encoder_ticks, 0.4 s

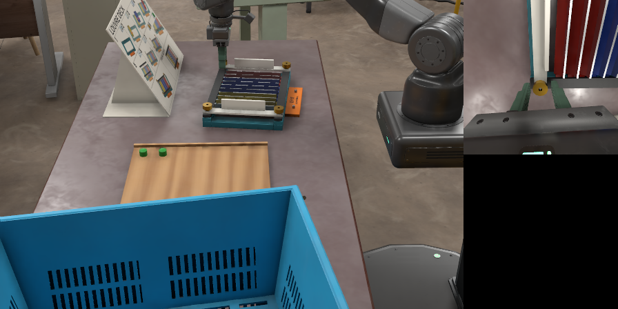R joints 36 72 44 0 64 147, 587 -459 59, 0 0 -100, 5 100 0, 38. Torso joints 481. Base. Camera 516 1531 951, 2 -85 -53, -100 -1 -2
2454,2862,2551,2049,2780,3721,38,481,0,0,2048

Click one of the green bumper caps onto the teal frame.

2440,2820,2568,2049,2806,3695,32,481,0,0,2048
